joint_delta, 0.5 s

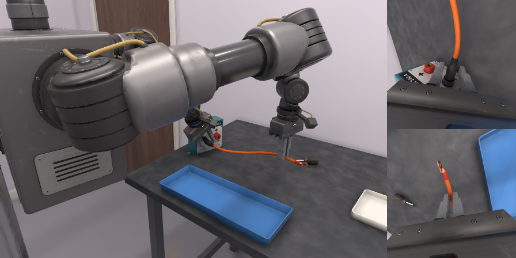R joints 101 11 -122 64 -67 23 -126, 641 -183 981, 0 0 -100, -100 -1 0, 8. L joints 95 13 -119 100 -60 -31 81, 599 120 922, 52 1 -85, -85 7 -52, 36. Torso joints 788. Base. Camera -48 -610 1378, 57 73 -38, 79 -62 -1

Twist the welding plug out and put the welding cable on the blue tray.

R501501501501500501500499 L505461530303443825361500 B500500500
